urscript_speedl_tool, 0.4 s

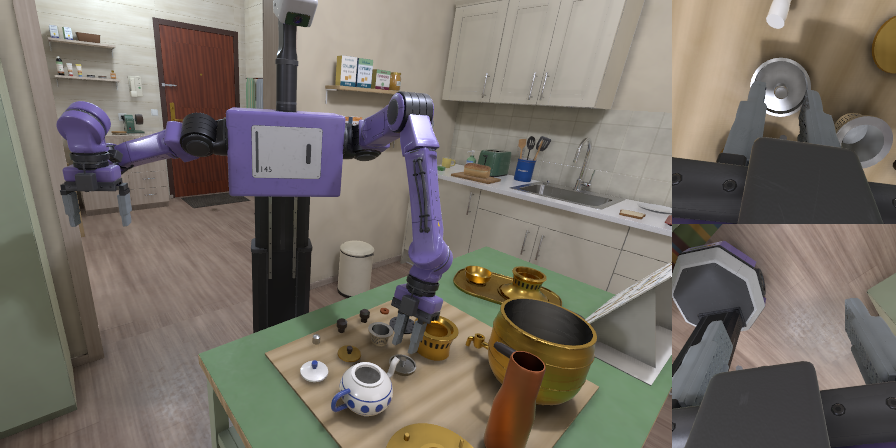R -517 293 756, 0 100 0, -98 0 -19, 94. L 187 504 651, -17 97 -18, -74 0 67, 30. Base. Camera 578, 2 34 94, 100 -6 0

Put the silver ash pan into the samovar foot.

speedl(in_tool([0.000, 0.000, 0.000, 0.00, 0.00, 0.00]), a=5) # right
rq_move(0) # right
speedl(in_tool([-0.001, 0.001, 0.005, 0.00, 0.00, 0.00]), a=5) # left
rq_move(174) # left
set_base([0.000, 0.000, 0.000])
